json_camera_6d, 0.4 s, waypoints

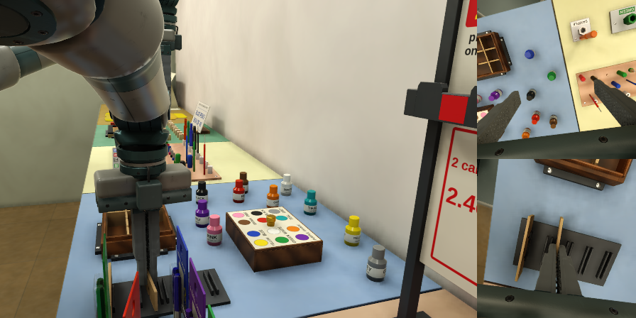R -140 176 568, -3 97 25, 90 -8 42, 3. L -194 -161 972, -3 97 25, -24 -25 94, 128. Base. Camera 353, 3 -97 -25
{"right": {"position": [-0.140, 0.176, 0.568], "rotation": [-0.427, -0.239, 0.872, 0.904, -0.081, 0.420], "gripper": 0.003}, "left": {"position": [-0.194, -0.161, 0.972], "rotation": [-0.971, 0.031, -0.238, -0.238, -0.250, 0.939], "gripper": 0.128}, "base": [0.000, 0.000, 0.000]}

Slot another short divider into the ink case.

{"right": {"position": [-0.156, 0.118, 0.605], "rotation": [-0.725, -0.196, 0.661, 0.688, -0.163, 0.707], "gripper": 0.000}, "left": {"position": [-0.194, -0.160, 0.972], "rotation": [-0.971, 0.031, -0.238, -0.238, -0.250, 0.939], "gripper": 0.128}, "base": [0.000, 0.000, 0.000]}
